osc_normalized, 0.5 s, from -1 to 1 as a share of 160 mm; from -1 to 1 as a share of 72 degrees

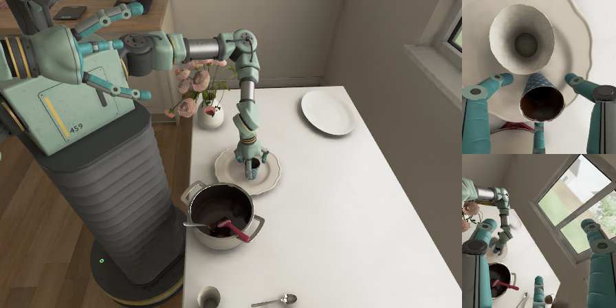R 326 57 672, 22 95 -22, 96 -17 21, 142, tips 0 -82 147, 71 41 147, -71 41 147. L 365 412 68, 8 10 -99, 44 89 12, 94, tips 0 55 146, 48 -27 146, -47 -27 147. Camera 784 -181 919, -45 51 -73, 75 67 0

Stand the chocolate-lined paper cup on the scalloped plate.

[0.000, 0.000, 0.000, 0.000, 0.000, 0.000, -1.00, 0.000, 0.000, 0.000, 0.000, 0.000, 0.000, 0.000, 0.000, 0.000, -0.142, -0.137, 0.463, 0.000, 0.009, 0.007, -0.34, 0.000, 0.006, -0.003, 0.000, 0.000, 0.000, 0.000, 0.000, 0.000]
